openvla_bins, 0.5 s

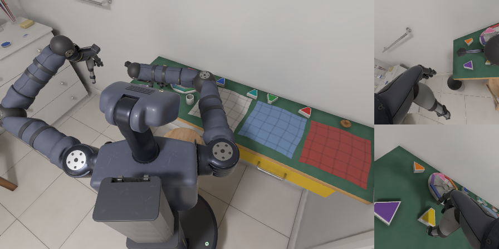R -149 -194 1111, 7 58 81, 70 -61 37, 42, tips 15 7 124, 15 86 125, 6 43 74, -10 40 66, -21 39 60. L -404 -235 926, 5 60 80, 1 80 -60, 96, tips 15 12 123, 21 -106 124, 4 -106 125, -13 -107 122, -28 -104 102. Base. Camera 1643, -5 -60 -80

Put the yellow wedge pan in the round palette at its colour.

129 137 142 128 128 128 112 128 128 128 128 128 128 128 128 128 128 128 128 128 128 128 128 128 128 128 128 128 255 128 128 128 128 128 128 128 128 128 128 128 128 128 128 128 128 128 128
